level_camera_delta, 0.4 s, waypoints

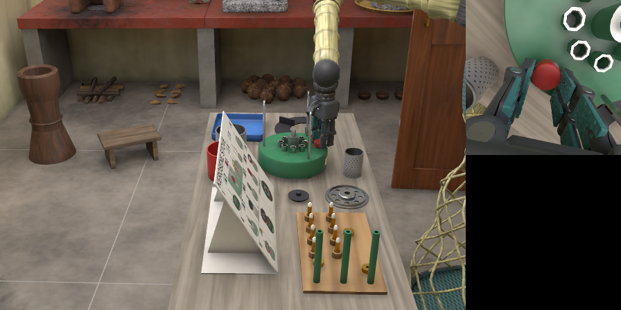R 282 850 1714, 0 100 0, -47 0 88, 33. Camera 943, -1 47 88, 100 2 0

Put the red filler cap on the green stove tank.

R501502489500594500490
